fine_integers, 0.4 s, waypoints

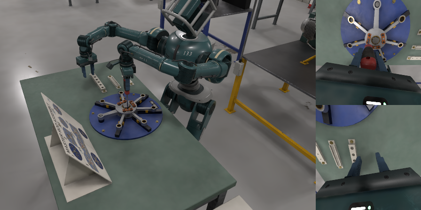R 413 -430 142, 0 0 -100, 99 -15 0, 42. L 430 -86 221, 0 1 -100, -56 -83 -1, 33. Base. Camera 1212 734 955, -63 -49 -60, -64 77 4
41324,-42968,14222,-23788,-20494,-50,4195,43026,-8589,22097,-29992,9131,-15,3347,0,0,0

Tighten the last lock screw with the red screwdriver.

41352,-42975,14195,-23785,-20492,-45,4195,43034,-8588,22447,-30259,8242,120,0,-13,16,-4
